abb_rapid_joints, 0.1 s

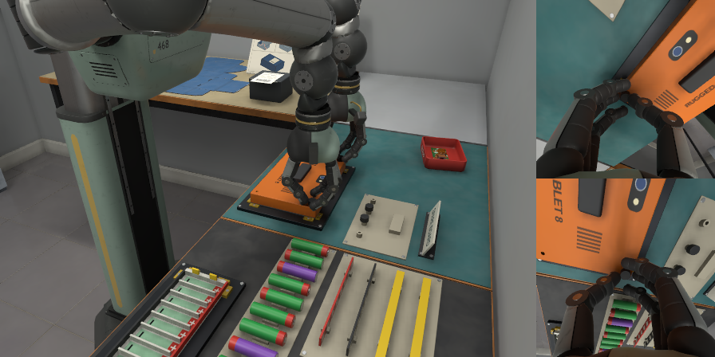R joints 103 28 -108 112 -73 4 153, 474 -103 53, 3 2 -100, 94 34 3, 16, tips 0 -16 144, 23 3 143, 0 18 147, -23 2 144. L joints 120 16 -131 113 -52 14 -146, 476 94 56, 2 2 -100, -84 -54 -3, 11, tips 0 12 143, 23 -2 143, 0 -17 147, -23 -2 144. Torso joints 660. Base. Camera 669 -722 467, -36 79 -50, 91 41 -1
T_ROB_R: MoveAbsJ [102.8,27.7,-108.3,112.1,-73.3,4.2,153.5], vmax, fine, tool0;
T_ROB_R: g_MoveTo 16.4;
T_ROB_R: Set_thumb [0.0,-16.4,144.3];
T_ROB_R: Set_index [23.0,3.3,143.5];
T_ROB_R: Set_middle [0.0,17.8,147.4];
T_ROB_R: Set_ring [-23.0,1.8,143.7];
T_ROB_L: MoveAbsJ [120.1,16.2,-130.7,112.9,-51.7,13.9,-145.9], vmax, fine, tool0;
T_ROB_L: g_MoveTo 11.1;
T_ROB_L: Set_thumb [0.0,11.8,142.8];
T_ROB_L: Set_index [23.0,-2.5,143.2];
T_ROB_L: Set_middle [0.0,-16.9,146.9];
T_ROB_L: Set_ring [-23.0,-1.9,143.6];
Set_torso [659.6];
Set_base [0.0,0.0,0.0];

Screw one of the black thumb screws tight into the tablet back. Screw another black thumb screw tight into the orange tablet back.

T_ROB_R: MoveAbsJ [103.8,27.5,-109.6,112.2,-72.1,4.8,150.5], vmax, fine, tool0;
T_ROB_R: g_MoveTo 30.9;
T_ROB_R: Set_thumb [0.0,-25.5,144.3];
T_ROB_R: Set_index [23.0,18.1,145.6];
T_ROB_R: Set_middle [0.0,23.0,146.9];
T_ROB_R: Set_ring [-23.0,18.1,145.8];
T_ROB_L: MoveAbsJ [119.7,16.4,-130.4,112.9,-52.3,13.7,-142.4], vmax, fine, tool0;
T_ROB_L: g_MoveTo 32.0;
T_ROB_L: Set_thumb [0.0,27.8,144.9];
T_ROB_L: Set_index [23.0,-18.3,145.8];
T_ROB_L: Set_middle [0.0,-22.5,147.0];
T_ROB_L: Set_ring [-23.0,-18.2,146.2];
Set_base [0.1,0.1,0.0];
